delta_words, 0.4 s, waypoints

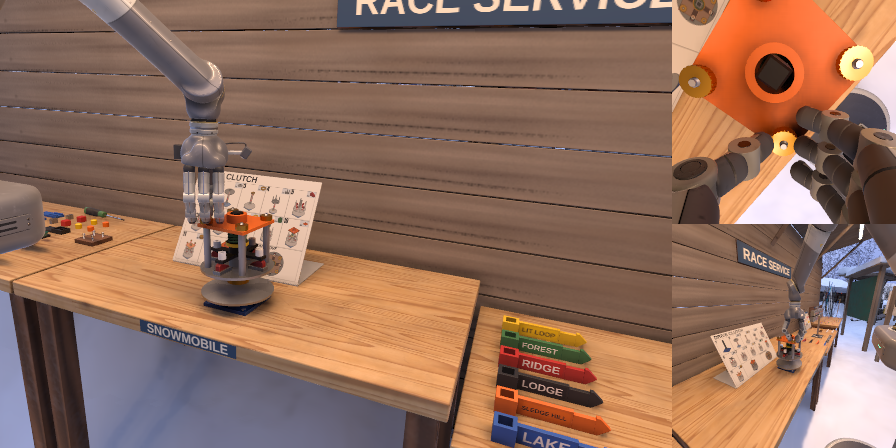R -286 262 992, 0 100 0, 19 0 -98, 19, tips 0 -22 177, 30 20 179, 0 20 178, -30 18 178. Base. Camera 496, 1 27 96, 100 -5 0

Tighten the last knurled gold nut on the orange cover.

R left 2 down 4 cw 54 close 14t500508498i500499499m500492498r500500500
